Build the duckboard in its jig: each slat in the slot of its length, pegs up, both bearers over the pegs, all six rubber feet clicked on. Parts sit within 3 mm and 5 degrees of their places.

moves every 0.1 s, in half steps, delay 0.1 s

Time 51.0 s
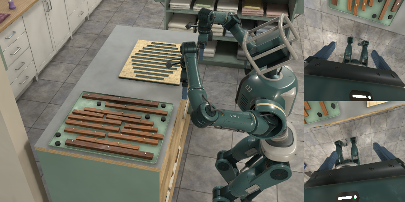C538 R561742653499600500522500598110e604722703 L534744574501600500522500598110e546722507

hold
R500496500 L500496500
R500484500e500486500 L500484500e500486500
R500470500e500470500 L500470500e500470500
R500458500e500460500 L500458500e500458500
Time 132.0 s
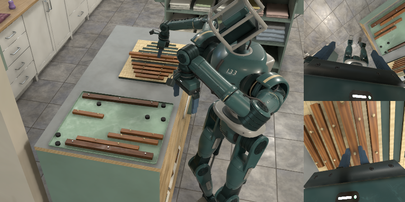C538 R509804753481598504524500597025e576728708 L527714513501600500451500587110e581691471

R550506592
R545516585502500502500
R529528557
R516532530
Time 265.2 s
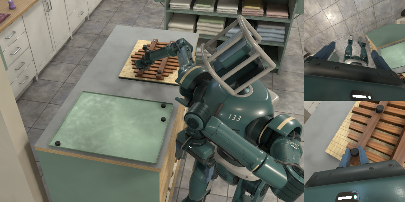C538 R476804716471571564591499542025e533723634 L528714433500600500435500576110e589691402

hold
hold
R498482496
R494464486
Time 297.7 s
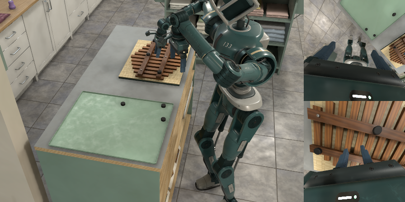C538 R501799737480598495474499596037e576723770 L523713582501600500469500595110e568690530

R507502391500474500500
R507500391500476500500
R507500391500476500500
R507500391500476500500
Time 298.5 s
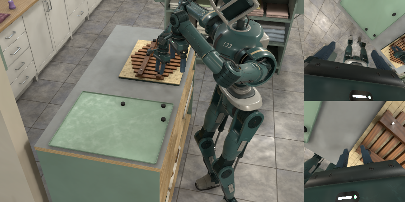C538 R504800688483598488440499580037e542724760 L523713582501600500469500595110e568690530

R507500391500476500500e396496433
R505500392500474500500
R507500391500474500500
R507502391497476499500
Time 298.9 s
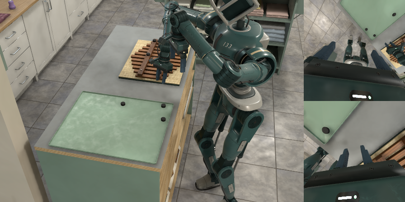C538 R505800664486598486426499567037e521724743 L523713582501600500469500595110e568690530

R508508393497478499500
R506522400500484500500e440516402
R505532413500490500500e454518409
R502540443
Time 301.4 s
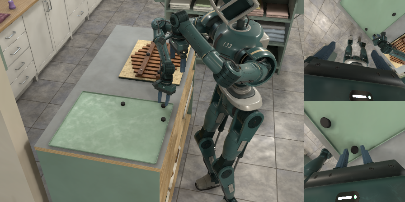C538 R507816637486598484418498557037e506736715 L523713582501600500469500595110e568690530

R500518500
R500514500
hold
hold
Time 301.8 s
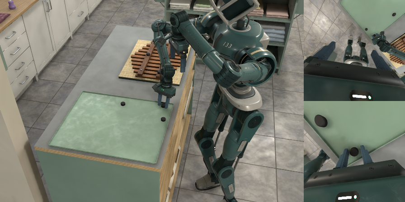C538 R507819637486598484418498557037e506737714 L523713582501600500469500595110e568690530

R500500500
R500496500
hold
hold
R500500500500500500463
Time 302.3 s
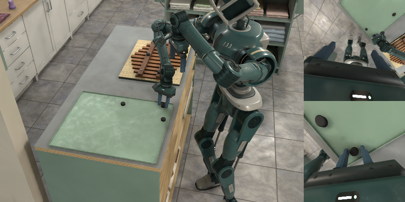C538 R507819637486598484418498557037e506737714 L523713582501600500469500595110e568690530

hold
hold
R500500500
Re496490495
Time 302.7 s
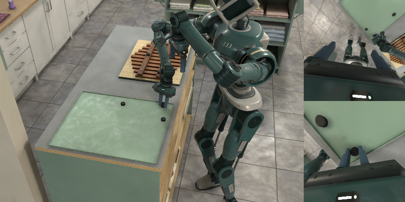C538 R507819637486598484418498557025e506737714 L523713582501600500469500595110e568690530

hold
hold
hold
R501476502
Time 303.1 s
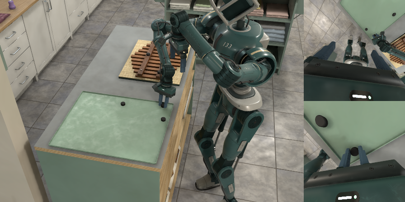C538 R507819637486598484418498557025e506736714 L523713582501600500469500595110e568691530

R501450508
R500434532
R503432559499504503500
R506444582497506503500
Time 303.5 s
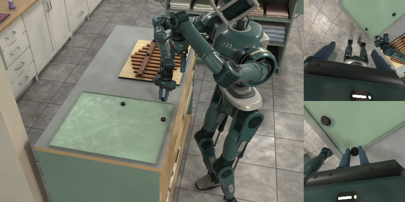C538 R508806644485597483419498558025e508729723 L523713581501600500469500595110e568691530

R508462596497508503500
R508478603497508503500
R507486605497508503500
R508492607495508504500
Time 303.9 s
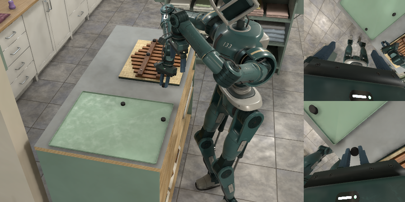C538 R509800666481596481422497563025e525725747 L523713582501600500469500595110e568691530

R508496607495510504500
R509498605495510504500
R507500605495508504500
R508500607495508504500
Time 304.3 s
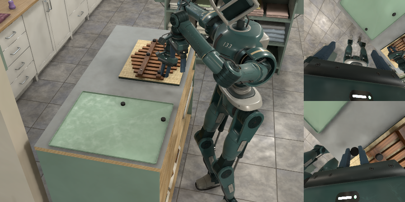C538 R511799689477595478426497568025e553723765 L523713582501600500469500595110e568691530

R508498607495510504500e641492528
R508498607497510503500e634494514
R505500606495508504500e616494504
R505500606495508504500e602490495
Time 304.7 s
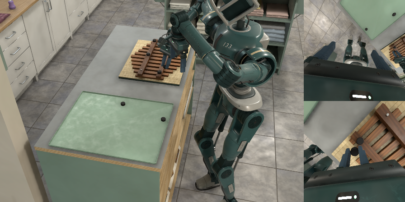C538 R512799713473593477431498573025e582722770 L523713582501600500469500595110e568690530

R508500607495508504500e584490489 Le500498500
R508498609495510504500e574490485
R506500608497508503500e557496487
R505502602497506503500e545506488
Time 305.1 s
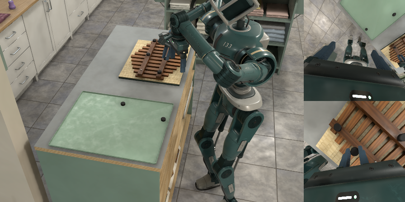C538 R514798736468592475436499577025e599720767 L523713582501600500469500595110e568690530

R505506595497506503500
R505514569
R504520542
R501514519
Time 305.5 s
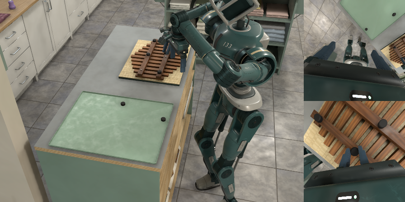C538 R515801752466591475439499579025e602722766 L523713582501600500469500595110e568690530

hold
hold
hold
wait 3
R501514502498500501500
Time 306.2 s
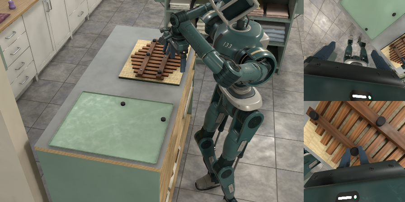C538 R515802753466591475438499579025e602722766 L523713582501600500469500595110e568690530

R500524504
R500524504499500503500
R498518501
R494508496
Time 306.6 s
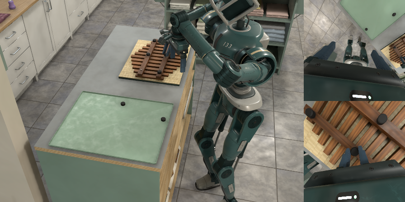C538 R515806753466590474438499579025e601723766 L523713582501600500469500595110e568690530

R490504491501500497500
R491502493507500491500
R494506496515500483500
R497508499517500478500e454486510
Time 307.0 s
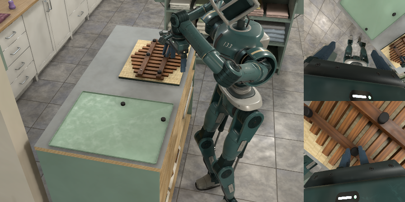C538 R515807753471593478439499579025e596721768 L524713582500600500469500595110e568690530

R500510500515500479500
R501506502510500487500
hold
hold
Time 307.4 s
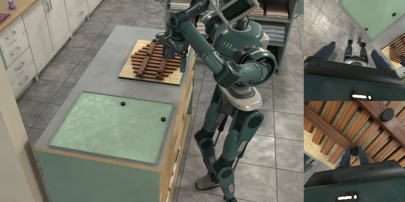C538 R514808753482598487438499579025e590719769 L523713581501600500469500595110e568690530

R500512500
R499516498
R499506498
R499494498
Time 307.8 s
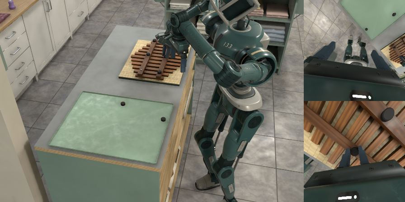C538 R515808753482598488439498579025e590719769 L524713581500600500469500595110e568690530

R499492498
R499492498498500501500
hold
hold
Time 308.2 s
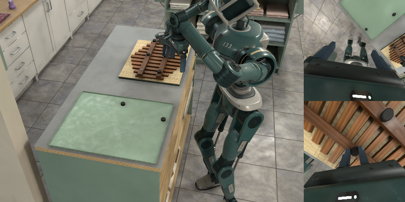C538 R515807753482598487438499579025e590719769 L523713582501600500469500595110e568690530

hold
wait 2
R499502498
R499506498500500500514
R499506498500500500509
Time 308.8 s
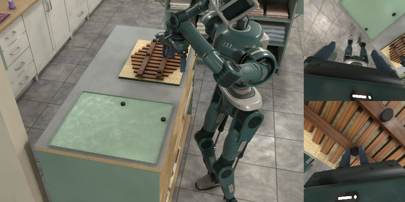C538 R514808753482598487438499579027e589719769 L523713582501600500469500595110e568690530

hold
hold
hold
hold
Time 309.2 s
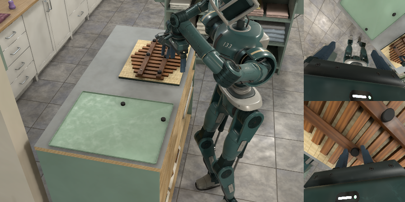C538 R514808752482598487438499579037e589719769 L523713582501600500469500595110e568690530

hold
hold
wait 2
R500476496
R498456486500500500503
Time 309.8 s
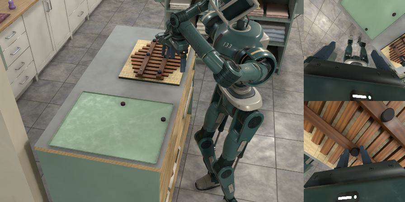C538 R514806752482598487439499579034e590719769 L523713582501600500469500595110e568690530

R499460451e508500499
R495474415e486504502
R492486397500502500500e470502506
R494496392e448502506
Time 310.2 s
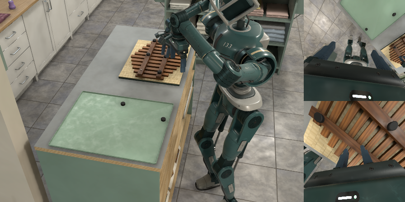C538 R513800737482598487439499579037e588719769 L523713582501600500469500595110e568690530

R495500389500502500500e435508505
R493500390500502500500e424516504
R493500390499504498500
R493500390
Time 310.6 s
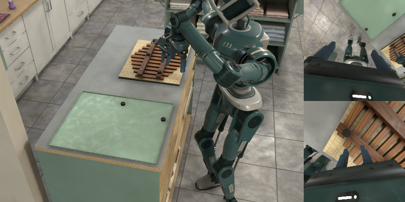C538 R512800712482598488440499580037e571721769 L523714582501600500469500595110e568690530

R493500390500502500500
R494500392500502500500
R494500392500504500500
R493500390
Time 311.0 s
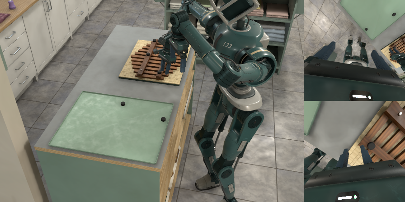C538 R511800688482598489442499581037e545724762 L523713582501600500469500595110e568690530

R493500390
R494500392498502501500e389508414
R493500390500504500500
R493498390
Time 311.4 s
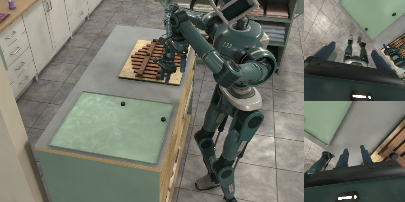C538 R510800664482598489444499583037e520727742 L523713582501600500469500595110e568690530

R495500389499502498500
R493500390
R492500391498502501500
R493500390e460506389
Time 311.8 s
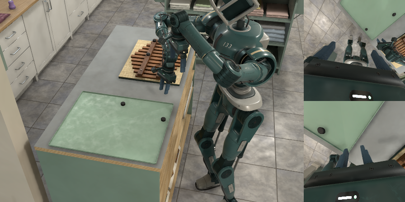C538 R508800640482598489445499584037e506731718 L523713582501600500469500595110e568690530

R493502390500502500500
R494506392500502500500
R495520398
R494532412498502501500
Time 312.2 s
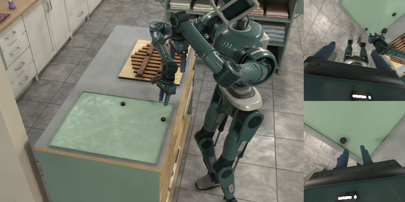C538 R507802616482598490446499584037e502733694 L523713582501600500469500595110e568690530

R497540441
R497538473
R500526494e502508490
hold
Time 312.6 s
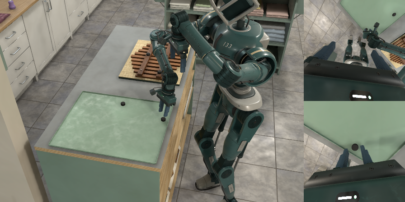C538 R507809608482598490447499585037e503738685 L523713582501600500469500595110e568690530

R498500501
hold
hold
hold
R497512499500498500500
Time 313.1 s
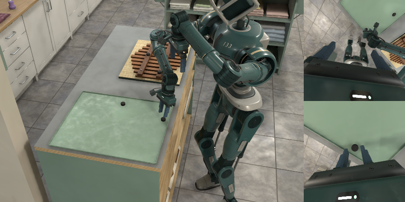C538 R507809608482598489447499585037e503738685 L523713582501600500469500595110e568690530

R497524499
R498532501
R500532500
R502528499
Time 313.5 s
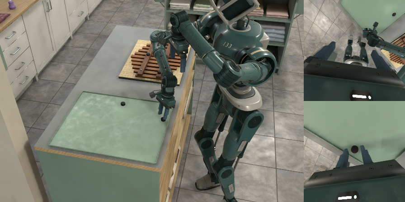C538 R506814608482598489446499584037e504741685 L523713582501600500469500595110e568690530

R500522500
R500518500
R500514500
hold
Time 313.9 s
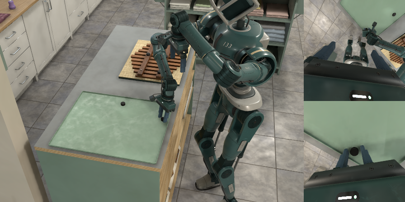C538 R506819608482598489446499584037e505743684 L523713582501600500469500595110e568690530

hold
R500498500
R500496500
R498494501
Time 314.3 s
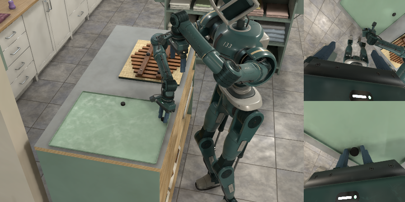C538 R506819608482598489446499584037e505743684 L523713582501600500469500595110e568690530

hold
hold
R500500500500500500463
hold
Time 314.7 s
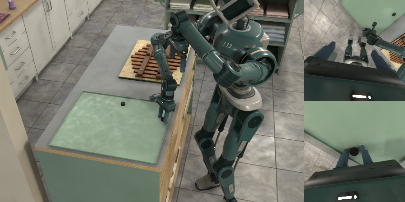C538 R506818608482598489446499584031e505743685 L523713582501600500469500595110e568690530

hold
hold
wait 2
R501476502
R501450508
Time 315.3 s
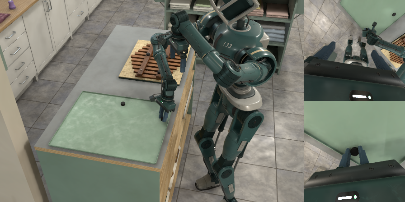C538 R506818608482598489446499584025e504742685 L523713582501600500469500595110e568690530

R503432533e488456533
R506432562
R508444588501500502500
R510462602499500503500
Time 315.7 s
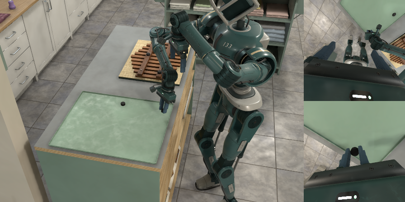C538 R507804618481598489446500584025e502733698 L523713581501600500469500595110e568690530

R510478606499500503500
R510486608499500503500e527478612
R513492609499500503500
R513498609499500503500
